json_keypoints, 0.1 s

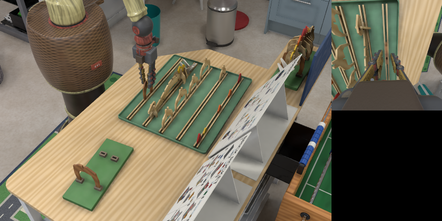R 482 72 102, -1 0 -100, -96 -28 1, 26. Base. Camera 1472 -710 1171, -53 47 -71, 69 72 -3
{"arm": {"points": [482.8, 72.0, 221.5, 504.0, 78.6, 101.4, 459.8, 65.7, 101.7]}, "base": [0.0, 0.0, 0.000]}

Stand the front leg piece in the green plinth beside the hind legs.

{"arm": {"points": [483.5, 72.0, 221.7, 492.3, 75.1, 101.7, 473.1, 69.5, 101.8]}, "base": [0.0, 0.2, 0.000]}
